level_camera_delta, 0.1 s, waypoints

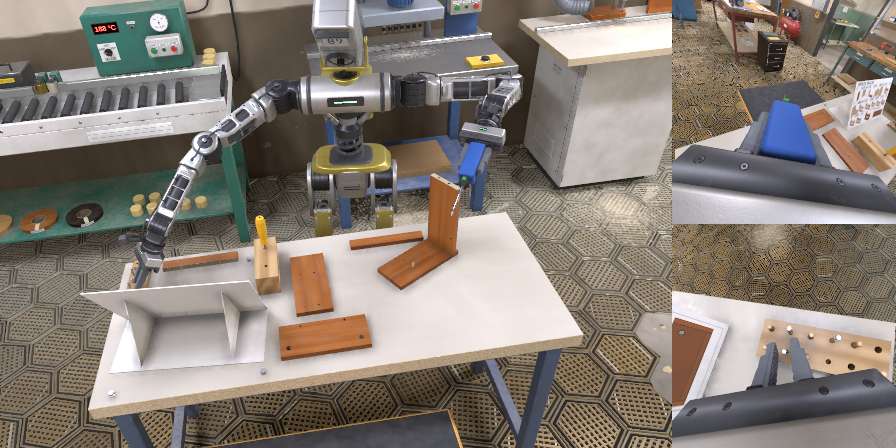R -693 1148 1229, -49 82 -29, -50 0 86, 18. L 300 789 1223, -43 41 -80, -88 -1 47, 42. Base. Camera 1194, -4 62 79, 100 7 0

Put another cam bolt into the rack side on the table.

R499500500500498500482 L500499500500500500490 B500500500
